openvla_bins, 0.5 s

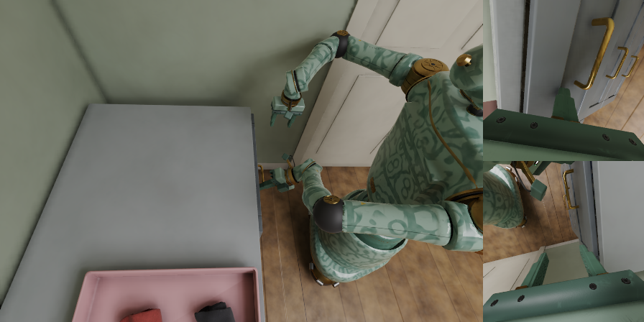R 156 -149 976, -12 54 84, -99 -4 -12, 60. L 80 104 997, -81 33 48, 58 43 69, 0. Base. Camera 1590, 6 -54 -84

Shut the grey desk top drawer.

128 128 128 128 128 128 139 121 127 127 128 128 128 0 128 128 128
